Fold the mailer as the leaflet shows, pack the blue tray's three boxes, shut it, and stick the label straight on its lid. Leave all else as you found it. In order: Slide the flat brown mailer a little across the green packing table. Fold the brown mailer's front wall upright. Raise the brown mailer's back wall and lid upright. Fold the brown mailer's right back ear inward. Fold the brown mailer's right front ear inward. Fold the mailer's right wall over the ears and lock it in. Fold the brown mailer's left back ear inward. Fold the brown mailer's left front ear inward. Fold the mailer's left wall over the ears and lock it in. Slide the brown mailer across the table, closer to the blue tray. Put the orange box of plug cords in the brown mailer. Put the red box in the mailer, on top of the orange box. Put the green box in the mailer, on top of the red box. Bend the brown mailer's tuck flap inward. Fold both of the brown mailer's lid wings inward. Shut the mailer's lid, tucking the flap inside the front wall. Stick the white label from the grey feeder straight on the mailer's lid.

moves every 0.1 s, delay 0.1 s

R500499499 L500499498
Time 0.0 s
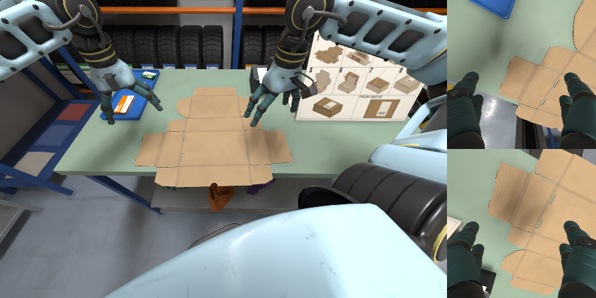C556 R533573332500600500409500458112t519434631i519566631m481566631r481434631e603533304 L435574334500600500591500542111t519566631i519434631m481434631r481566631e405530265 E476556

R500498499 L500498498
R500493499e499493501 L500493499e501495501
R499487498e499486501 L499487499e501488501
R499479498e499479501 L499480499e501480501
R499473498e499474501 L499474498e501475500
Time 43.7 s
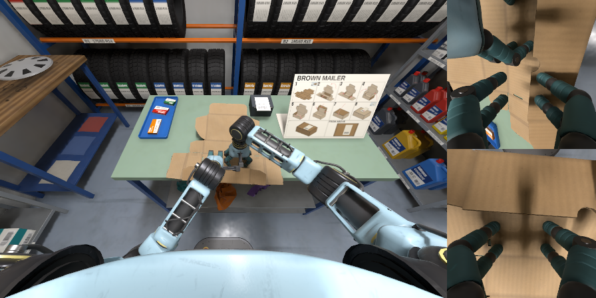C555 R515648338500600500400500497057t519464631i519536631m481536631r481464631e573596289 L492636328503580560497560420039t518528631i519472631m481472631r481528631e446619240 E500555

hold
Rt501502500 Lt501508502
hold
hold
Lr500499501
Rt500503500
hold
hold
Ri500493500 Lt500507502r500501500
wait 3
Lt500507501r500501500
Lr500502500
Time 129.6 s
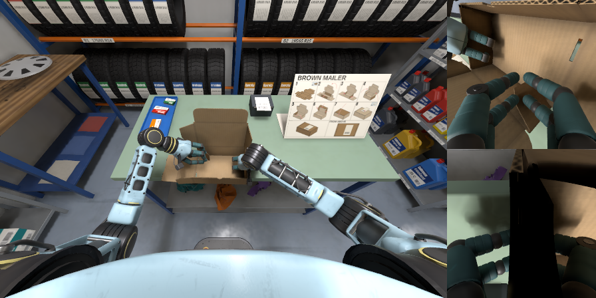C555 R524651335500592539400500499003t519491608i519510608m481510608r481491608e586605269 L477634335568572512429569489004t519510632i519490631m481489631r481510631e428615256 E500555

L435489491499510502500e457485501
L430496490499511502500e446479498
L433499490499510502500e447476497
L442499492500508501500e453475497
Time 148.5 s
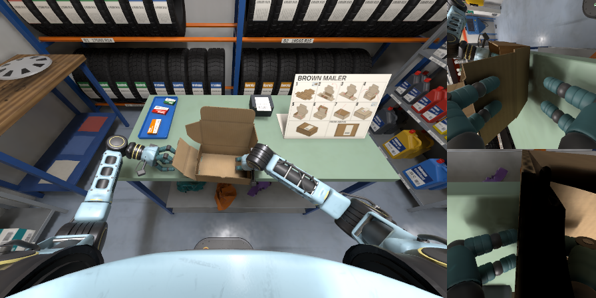C555 R528651334498593538400499499003t519491608i519510607m481507607r481488607e589605267 L453635329590544496456590502052t518534617i519466617m481465618r481534617e412609255 E500555

L548489500501496514500
L547497499501498519500m500499500
L545504499500499526500
L539511499501500532500
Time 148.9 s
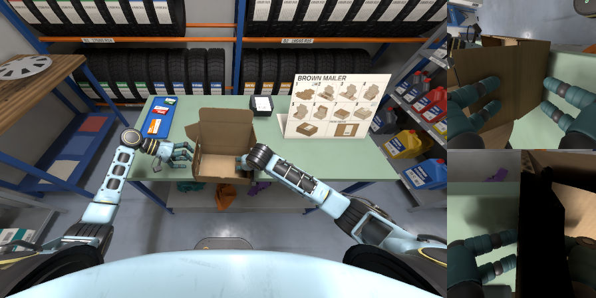C555 R528652335499593538400499499003t519491608i519510607m481508607r481489607e589605268 L467633330580560499440580500052t518534617i519466617m481465618r481534617e415611255 E500555

L532515499501500535500i500499501
L524518500501500537500i500498501m500499500
L516519500501500537500i500498501
L507517500501499534500
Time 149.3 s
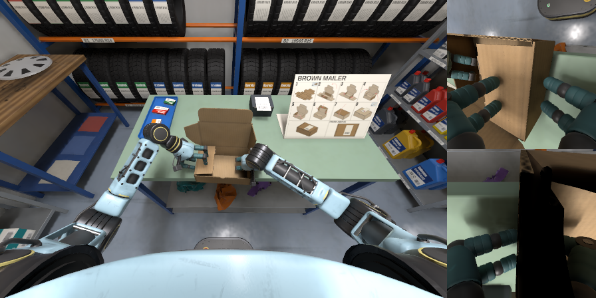C555 R528652335499593538400499499003t519491608i519510607m481508607r481489607e589605268 L477638330551586499414551500052t518534617i519466617m481465617r481534617e417609262 E500555

R501504499502499500500 L501514500501499528500
L499509500501500518500
hold
L500502499500500504500i500501500
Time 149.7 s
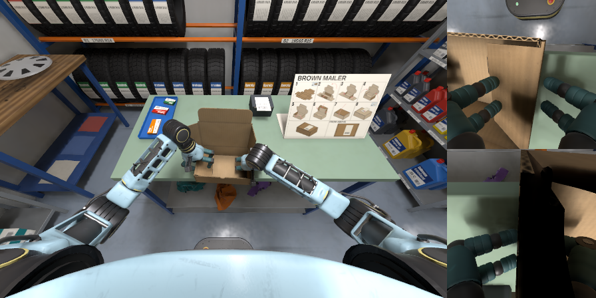C555 R527652334499593538400500498003t519491608i519510607m481508607r481489607e589605268 L477643330524597500403524500053t518534617i519465617m481466617r481534617e420607269 E500555

Li500501500
Li500501500
Li500499500
L500502500501501501500t500489492i500499500m500499500r500489492
L500503502502501502500m500499500
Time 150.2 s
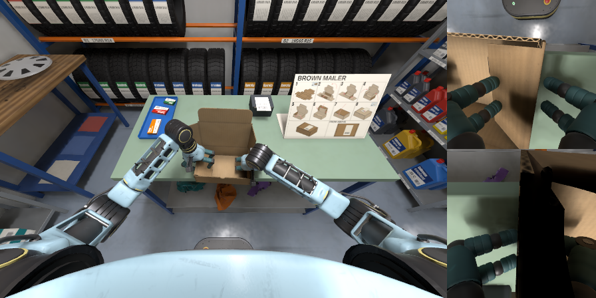C555 R527651334499593538400500498003t519491608i519510607m481508607r481489607e589605268 L477643330522597500403522500052t518534617i519466617m481466617r481534617e421607269 E500555

L499504504503502503500t500490493m500499500r500490493
L499505505504502504500t500501500m500499500r500492496
L499505506504502504500t500499500i500508498m500508498r500498500
L499506506504502504500e503501500
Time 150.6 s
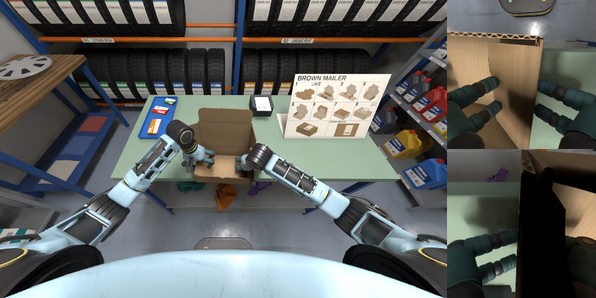C555 R528651335499593538400500499003t519491608i519510607m481508607r481489607e589605268 L476644331520598503402520503043t518524610i519465617m481466617r481523610e421607270 E500555

L499506505506501505500t500498499i500507498m500507498
L498506504508501506500i500504499
L498506502511500508500t500497497i500508494m500507494r500497497
L497507501514499509500
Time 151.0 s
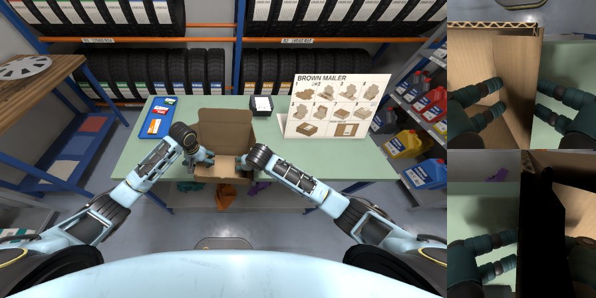C555 R527652335499593538400500499003t519491608i519510607m481508607r481489607e589605268 L476646333514599508401514505037t518524610i519471616m481472615r481523610e421607270 E500555

L497507500515498508500
Lt500498500
Lt500497500i500504497m500502498r500497499
Lt500497500
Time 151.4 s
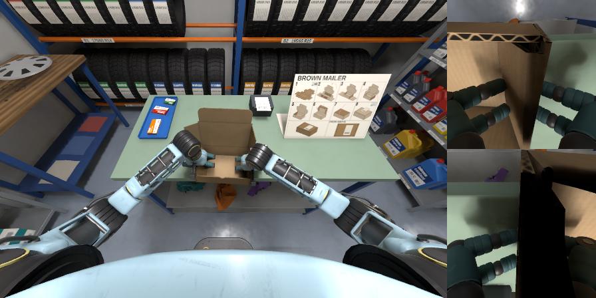C555 R527652335499593538400500499003t519491608i519510607m481508607r481489607e589605268 L475648333506597523400505505028t518521607i519476610m481478610r481520608e419608267 E500555

Lt500496500i500503498m500502498r500496500
Li500504497m500502498r500496499
R500500499500500500500 Lt500496499i500505497m500503498r500496499
Lt500496499i500506497m500504498r500495499
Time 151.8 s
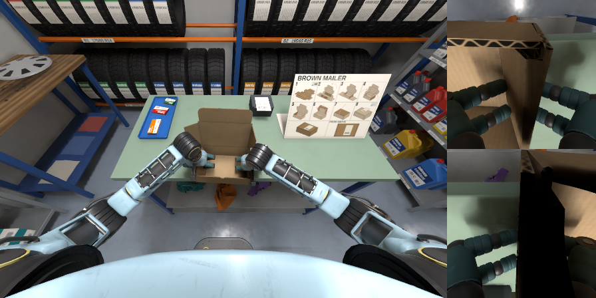C555 R527652334499593538400500499003t519491608i519510607m481508607r481489607e589605268 L474648333505597524400504505024t518517608i519477609m481480608r481517607e419608266 E500555

Lt500496498i500507497m500504498r500495498
Lt500495498m500504498r500495498
Lt500495498i500507497m500504498r500494497
L501500499502500501500m500505498
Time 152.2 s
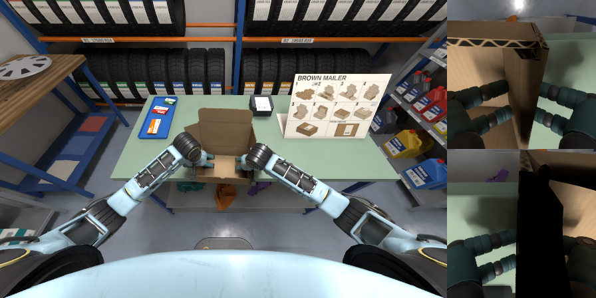C555 R527651334499593537400500499003t519491608i519510607m481508607r481489607e589605268 L474648333505597524400504505019t518515607i519480608m481482607r481515607e419608266 E500555

R500502499502498501500 L502502498506500502500i500506497m500504498
R500503499503497501500 L501504498510500503500t500497499i500504499m500501500r500497499
L500506498513500502500t500498499i500502499m500499500r500498499
L499508498512500502500t500499500i500500501m500499501r500499499
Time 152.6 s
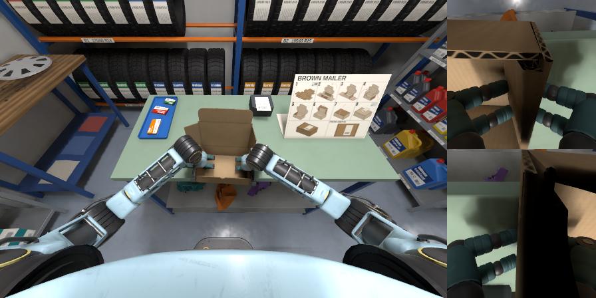C555 R527652334498593538400499498003t519491608i519510607m481508607r481489607e589605267 L474648334503595531400502505019t518515607i519480608m481482607r481515608e418608265 E500555

L498510498509500501500m500498501r500499499
L498512498506500501500t500500501i500500502r500500499
L497512499m500498501
L497511499
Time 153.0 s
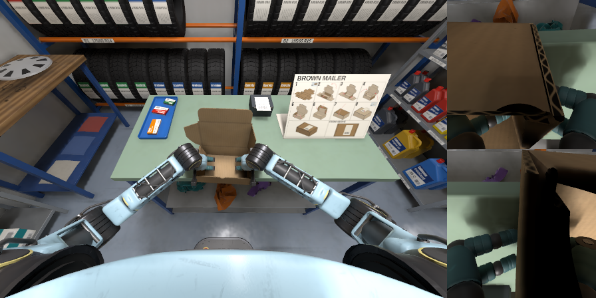C555 R527652335498593538400499498003t519491608i519510608m481508607r481489607e589605268 L474650334502592540400501505023t518516608i519476608m481480608r481516608e416609262 E500555

Li500502501r500500501
Lr500501501
Lm500499500
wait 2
Lm500501500r500499500
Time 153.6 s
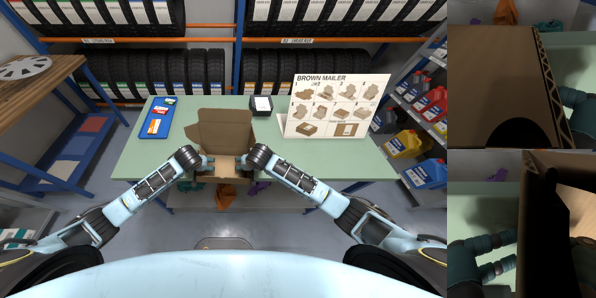C555 R527652335498593538400499498003t519491608i519510608m481508607r481489607e588605268 L474651334502592540400501505024t518516608i519476608m481478608r481517608e415609261 E500555

L496506500t500497499i500505500m500504499r500496498
L495505500t500496497i500508498m500507497r500493496
Lt500495497i500509498r500493496
L496504499
L495503499i500508499
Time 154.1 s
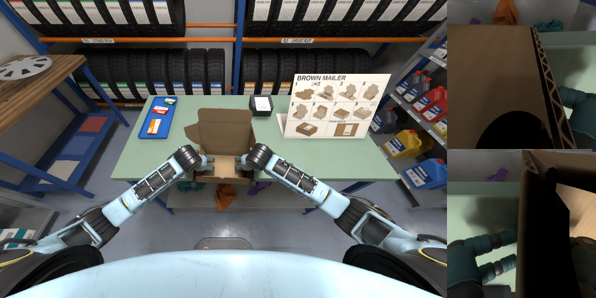C555 R527651335498593538400499498003t519491608i519510608m481508607r481489607e588605268 L473651334502592540400501505022t518515607i519477607m481480608r481515607e415609261 E500555

hold
hold
hold
L496503500t500494496i500515495m500511494r500490493
L496502500t500490492i500521489m500517488r500485487
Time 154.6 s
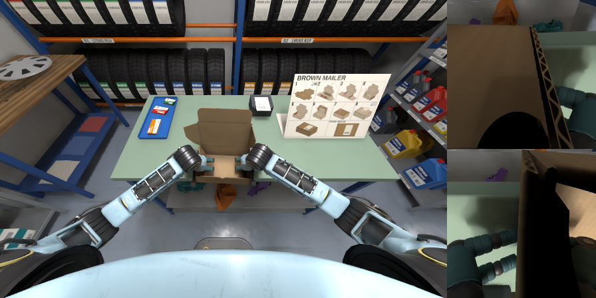C555 R527651335498593538400499498003t519491608i519510608m481508607r481489607e588605268 L473651334502592540400501505022t518514607i519476608m481480608r481515607e415609261 E500555

L496501500t500489491i500522487m500518487r500484486
L497500499t500490492i500518490m500515489
L499499499501500500500t500492494i500511494m500511492r500488489
Lt500491494i500510495m500510495r500487491
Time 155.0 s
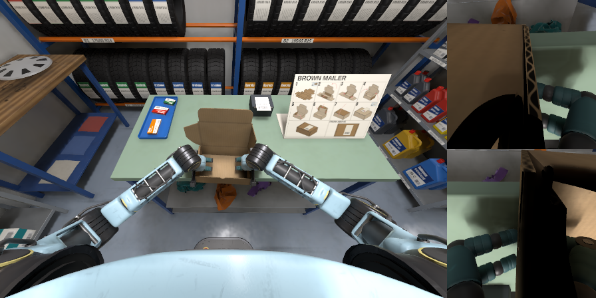C555 R527651334498593538400499498003t519491608i519510607m481508607r481489607e589604267 L473651334502592540400500504003t519509605i519489603m481489603r481509604e415609261 E500555

Li500511494
Li500511492
L501500500r500487489
Rt500509494i500484485m500486487r500517484
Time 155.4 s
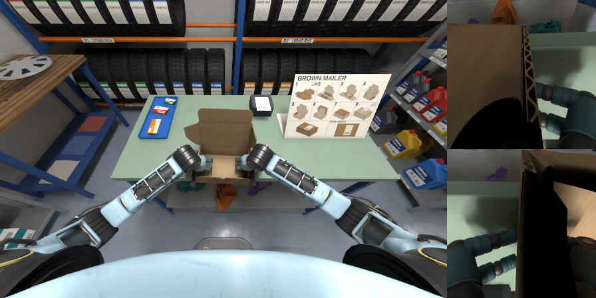C555 R527651335498592538400499497003t519491608i519510607m481508607r481489607e590604267 L472651334502592540400500504003t519508606i519489605m481489605r481508605e415609261 E500555

L501501500i500511490
L501503500
L501505500
L501507500
L501508500
hold
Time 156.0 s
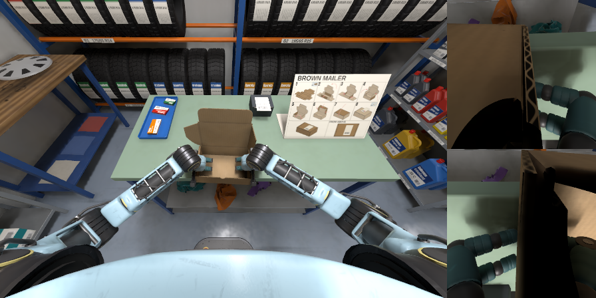C555 R527651335498592538400499498003t519491608i519510607m481508607r481489607e589604268 L472651334502592540400500504003t519508606i519489604m481489605r481508605e415609261 E500555

hold
Lt500492494i500511492m500512491r500488490
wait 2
L501508499t500496497i500506496m500506496r500493495
L501509499t500500499i500500499m500499500r500499500
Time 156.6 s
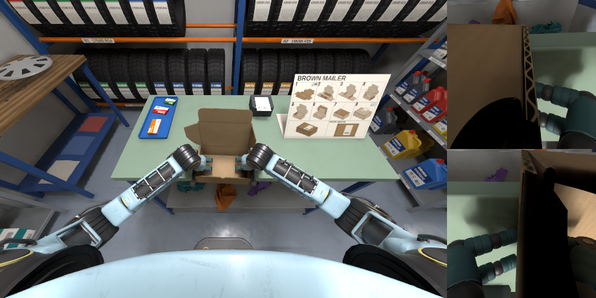C555 R527652335498593538400499498003t519491608i519510607m481508607r481489607e589605268 L473651334502592539400500504003t519508606i519489604m481489605r481508605e415609262 E500555

Lt500502500i500498500m500498500r500502500
Lt500504500i500496500m500496500r500504500
Lm500496500r500504500
Li500497500m500497500
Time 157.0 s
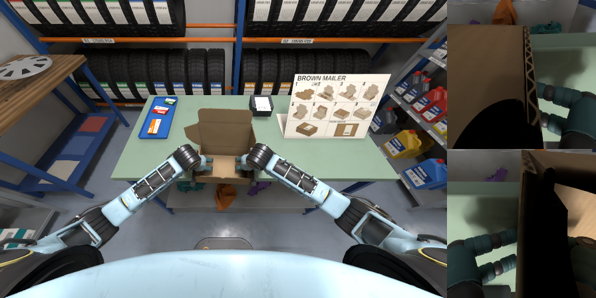C555 R527652335498593538400499498003t519491608i519510607m481508607r481489607e589605268 L473652334502592539400500504007t519510606i519487605m481487605r481510606e416609262 E500555

Lt500501500i500499500m500501500
Lt500503501i500500501m500500501r500503501
Lt500504502i500499503m500499502r500504502
Lm500498503r500504503
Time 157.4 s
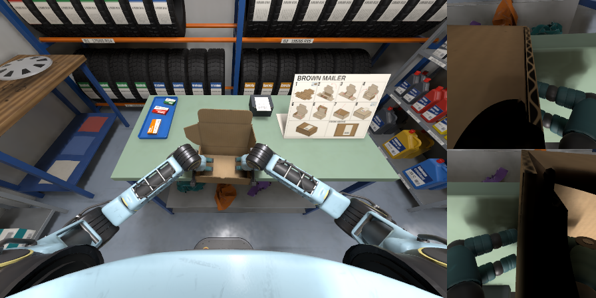C555 R527652335498593538400499498003t519491608i519510607m481508607r481489607e589605268 L473652334503592538400501505013t519514606i519484605m481485606r481514606e415609262 E500555

Lt500502502i500498503
Lt500502501m500498502
Lt500501501m500499501
Li500498502
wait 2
L499507500t500495500i500503502m500505500r500495500
L499505500
L499504500t500495500i500504501m500505500
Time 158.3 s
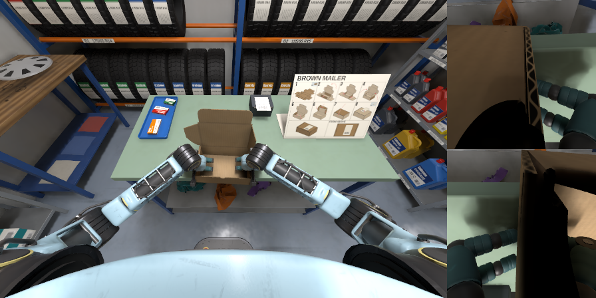C555 R527652335498593538400499498003t519491608i519510607m481508607r481489607e589605268 L473652334503592538400501505018t519518609i519483608m481482609r481517609e415609262 E500555

L499503500t500495500i500504501m500505500r500495500
Lt500495500i500504501m500505500r500495500
Lt500500499i500502501m500499500
Lt500498498i500503498m500504497r500497498
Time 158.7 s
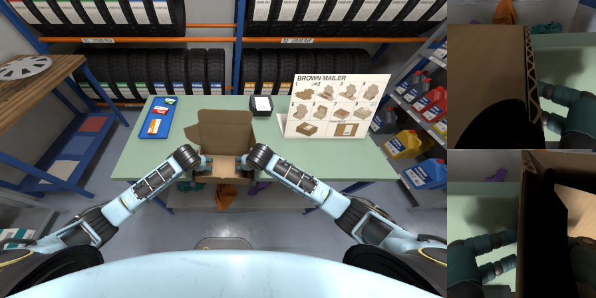C555 R527651335498593538400499498003t519491608i519510607m481508607r481489607e589604268 L473651334502592539400501505006t519511609i519488609m481488610r481511609e415609261 E500555

Lt500493494i500510493m500511491r500490492
Lt500488490i500516486m500518484r500484485
Li500517485m500518484r500483484
Lr500484485
hold
Lt500490492i500515486
hold
R499503507 L498503506
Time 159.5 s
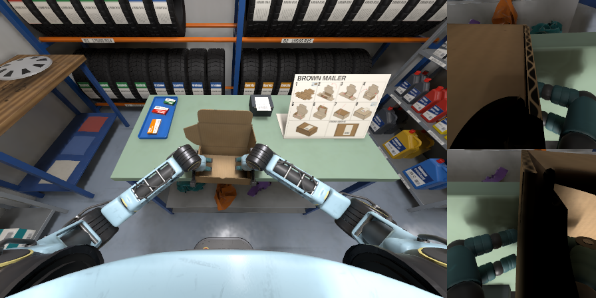C555 R527651335498592538400499498003t519491608i519510607m481508607r481489607e589605268 L473651334502592539400500505003t519509608i519490608m481490608r481509608e415609261 E500555

R495503520 L494503518
R491503533502498500500 L490502531502499500500
R489502541 L488502539502498500500
R487502543502497500500 L487502541
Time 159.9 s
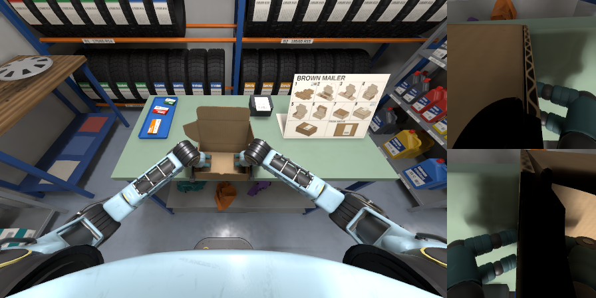C555 R525652341498593538400499497003t519491608i519510607m481508608r481489607e586604272 L471651340502592539400500504003t519509608i519490608m481490608r481509608e416608264 E500555

R487501543 L487502541
R488501543 L487502541502499501500
R488500543 L487501541502498501500
R488500543502498500500 L487501541
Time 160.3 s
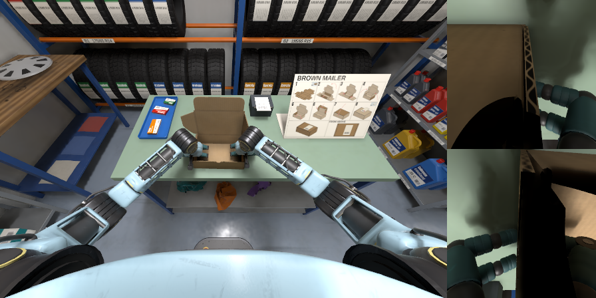C555 R521652355497593537400499495003t519491608i519510607m481508608r481489607e578602279 L467651353501592539400500503003t519509608i519490608m481490608r481509608e418606271 E500555

R487500542 L487501540
R487499542503497500500 L487501540502498500500
R487499541 L487501539
R490499534 L489500533
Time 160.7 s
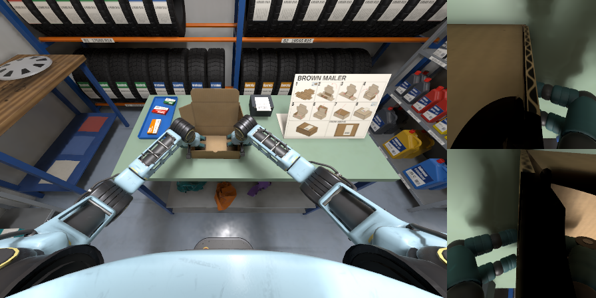C555 R517651368497593537400499494003t519491608i519510607m481508608r481489607e568597287 L463651365500592539400500501003t519509608i519490608m481490608r481509608e422602278 E500555

R494499522 L493500521
R497499510
hold
hold
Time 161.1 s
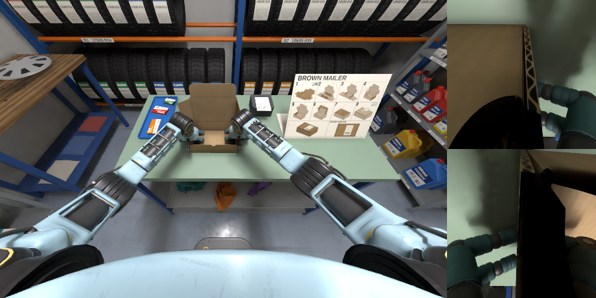C555 R515651375497592538400499493003t519491608i519510607m481508608r481489607e561593291 L461651372500592539400500500003t519509608i519490608m481490608r481509608e425599282 E500555

hold
R500499500t500507495i500487489m500489491r500514489 L500500500t500493495i500512490m500513490r500487489
R500497500t500502498i500495496m500496497r500505496 L500499500t500497499i500505497m500505497r500495497
R500496500t500499500i500501500m500501500r500499500 L500498500t500501500i500499500m500499500r500501500
R500494498t500497500i500503500m500503500r500497500 L500496500t500503500i500497500m500497500r500503500
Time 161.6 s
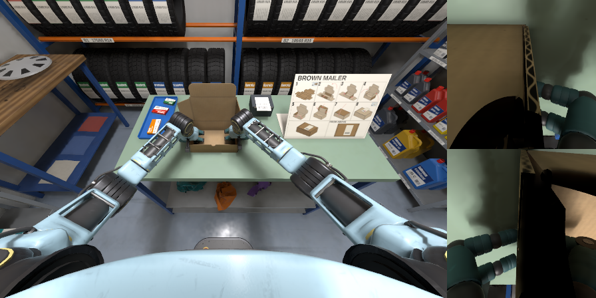C555 R515651375497592539400499493004t519490608i519510608m481508608r481488608e561593291 L461651372500592540400500500004t519510609i519489608m481490609r481510609e425599282 E500555

R499487493498501500500t500495500i500505500m500505500r500496500 L500490499498500500500t500505499i500495499m500495499r500505499
R498479488495502500500t500485501i500516502m500518501r500486503 L500481498494499500500t500514501i500485501m500484501r500516501
R497469482492504500500t500484503i500518503m500517503r500483505 L500469497488499500500t500516503i500484503m500484503r500516503
R497460477489505499500t500489503i500512503m500513503r500489503 L500457495483499500500t500511503i500489503m500489503r500512503
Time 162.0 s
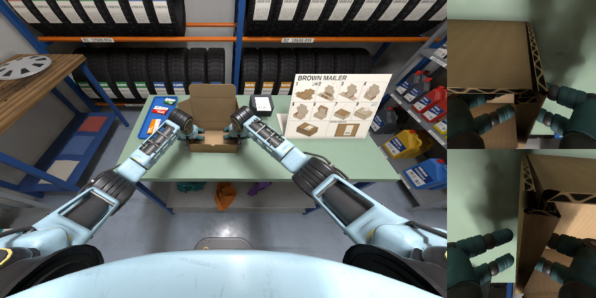C555 R515646373497593536400499494024t519480610i519520609m481519609r481480610e562593291 L461647372500593536400500500023t519520609i519480609m481480609r481519609e425598282 E500555

R500448471485505499500i500504502r500496501 L498444490479500501500r500505502
R507440464482503499500m500502501 L495436481477500500500
R520446452483501499500 L490444462480500500500
R534459441486500499500 L484458443486500500500e474501491
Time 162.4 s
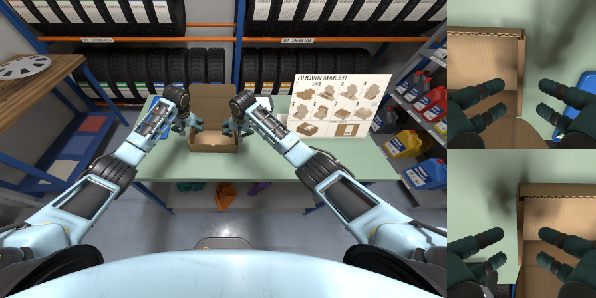C555 R515632365499597524400499499039t519472612i519527612m481527612r481472612e564590293 L460633369500598518400500499038t519527611i519473611m481473612r481527612e427590290 E500555

R544473432490500499500e557506481 L479472429491500501500e453506477
R550482428492500499500e572495478 L477481422494500501500e438498470
R552487427492500499500e580481475 L477486418494500501500e431486467
R553490426492500499500e581468471 L477489417e430474465
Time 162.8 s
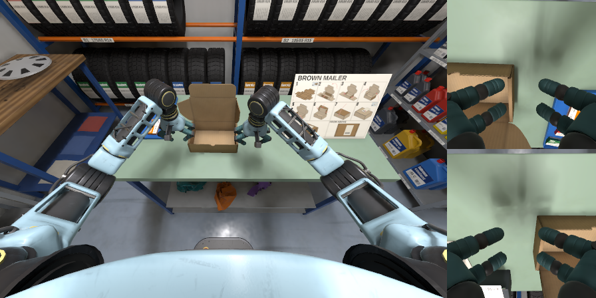C555 R529620343499599513400499499039t519472612i519527612m481527612r481472612e580591288 L453620346500600508400500499038t519527611i519473611m481473612r481527612e414591284 E500555

R553490426491500500500e578460465 L477490416494501500500e432463462
R553490426491500500500e570461456 L477490416494500499500e439462458
R551490428491500500500 L478490419494500499500e450464456
R545491435 L481490427494500500500
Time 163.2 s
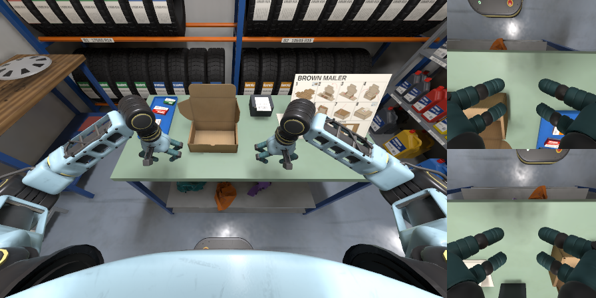C555 R546617320499600507400499499039t519472612i519527612m481527612r481472612e607581277 L446617320500600505400500499038t519527611i519473611m481473612r481527612e391581271 E500555

R531493454494499500500 L487493449495500500500
R517496475 L493497472
hold
hold
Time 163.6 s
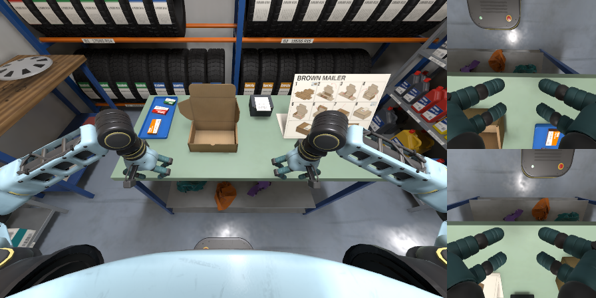C555 R556615307499600502400499498039t519472612i519527612m481527612r481472612e619572264 L442614305500600501400500499038t519527611i519473611m481473612r481527612e381573261 E500555

hold
hold
hold
hold
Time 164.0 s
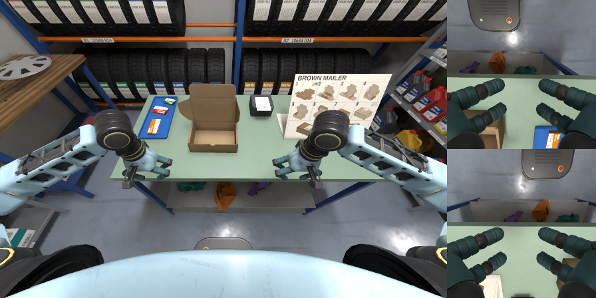C555 R556615306499600501400499498039t519472612i519527612m481527612r481472612e620571263 L442615304500600500400500499038t519527611i519473611m481473612r481527612e381572260 E500555

R501500498 L499499498
R501500497 L499499498
hold
R501499498
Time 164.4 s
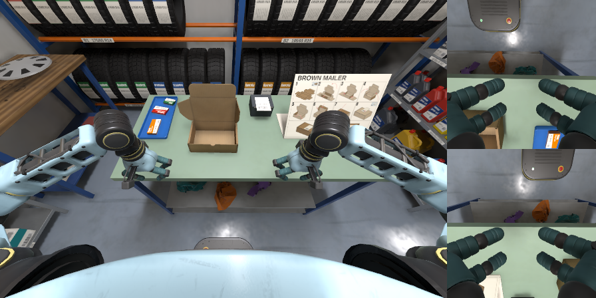C555 R557615305499600501400499498039t519472612i519527612m481527612r481472612e620571263 L442614304500600500400500499038t519527611i519473611m481473612r481527612e381572260 E500555

hold
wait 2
R500500499 Lt500501501i500499501
Lt500506507i500494507m500494507r500506507
Lt500518516i500481516m500481516r500519516
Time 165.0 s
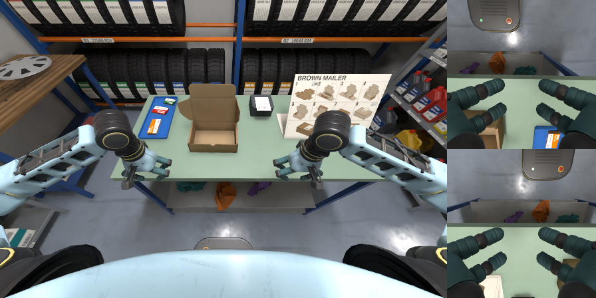C555 R557615305499600501400499498039t519472612i519527612m481527612r481472612e620571263 L442614304500600500400500499038t519527612i519473612m481473612r481527612e381572260 E500555

Lt500530518i500469518m500469518r500531518
Lt500529512i500469513m500469513r500531513
hold
Lt500510500i500489501m500489501r500511501
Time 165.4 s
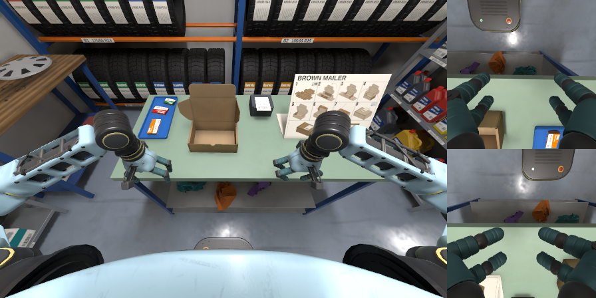C555 R557615305499600501400499498039t519472612i519527612m481527612r481472612e620571263 L442614304500600500400500499095t519556631i519445630m481445630r481555630e381572260 E500555

hold
hold
hold
B499503495
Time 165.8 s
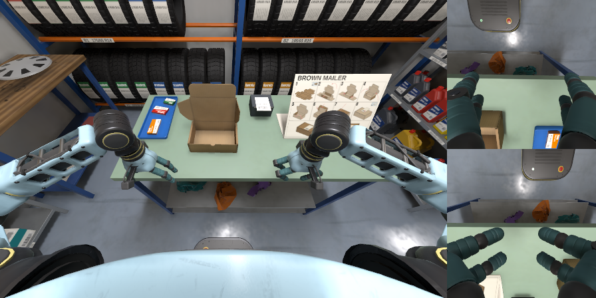C555 R557615305499600501400499498039t519472612i519527612m481527612r481472612e620571263 L442614304500600500400500499111t519566631i519434631m481434631r481566631e381572260 E500555

B498509487
B497515478
B496520470
B495525462
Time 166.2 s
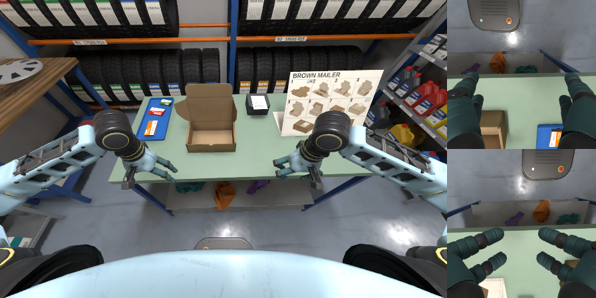C555 R556615305499600501400499498039t519472612i519527612m481527612r481472612e620571264 L441614304500600500400500499111t519567631i519434631m481434631r481566631e380572258 E500555

B494530455
B493534448
B493539441
B492543435
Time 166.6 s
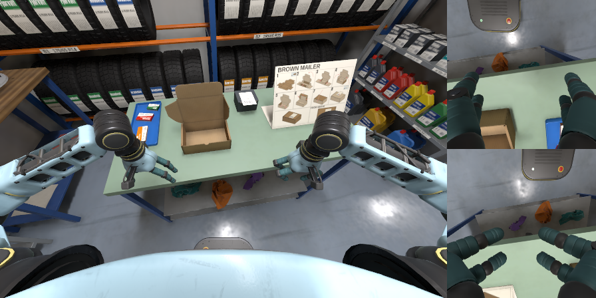C555 R557615305499600501400499498039t519472612i519527612m481527612r481472612e621571266 L441614304500600500400500499111t519567631i519434631m481434631r481566631e381572258 E500555

B492546431
B492548427
B492551424
B491552421
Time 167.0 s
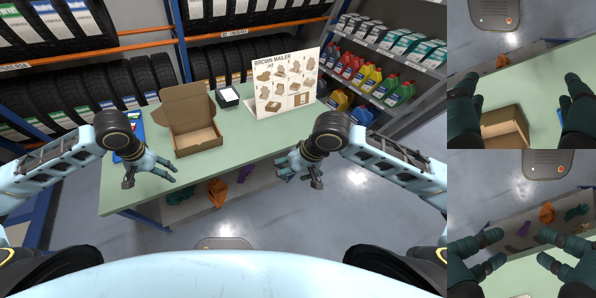C555 R557615305499600501400499498039t519472612i519527612m481527612r481472612e621571267 L442614304500600500400500499111t519567631i519434631m481434631r481566631e382572257 E500555

B491553420
B491554419
B491554420
B492552421
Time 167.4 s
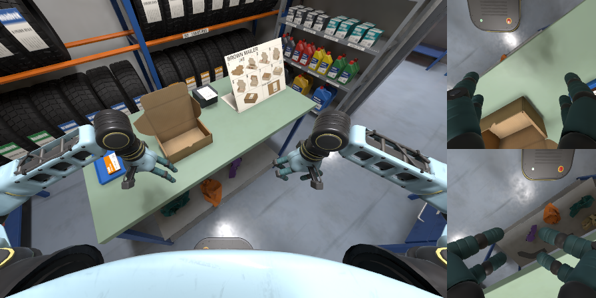C555 R557615306499600501400499498039t519472612i519527612m481527612r481472612e621571268 L442614304500600500400500499111t519567631i519434631m481434631r481566631e382572257 E500555

B492550423
B492548427
B492546431
B492543436
